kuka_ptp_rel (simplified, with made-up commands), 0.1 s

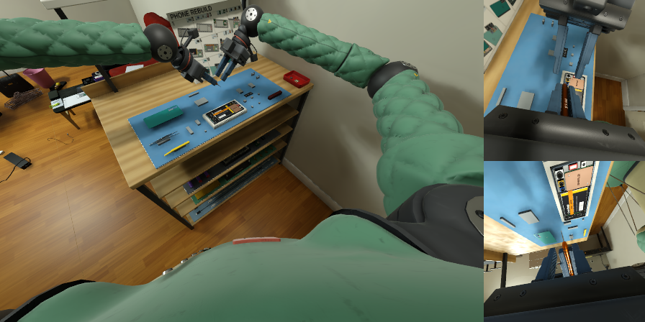R joints 77 43 -71 96 -56 78 -64, 766 -90 160, -31 68 -67, -91 -41 0, 31. L joints 103 37 -104 114 87 -39 14, 748 -51 154, 27 -61 -74, -91 -41 0, 12. Torso joints 578. Base. Camera 133 -18 504, 53 -13 -83, -24 -97 0

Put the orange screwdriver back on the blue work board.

R: PTP_REL {A1 -0.03, A2 0.04, A3 0.00, A4 0.07, A5 -0.01, A6 -0.03, A7 0.01}
L: GRIP(0.2)
